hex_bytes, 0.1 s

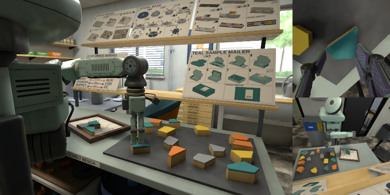R -35 242 563, 0 100 0, 21 0 -98, 54. Base. Camera 310, 0 18 98, 100 -1 0

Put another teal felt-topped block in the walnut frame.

8008008008008008006A6800800800
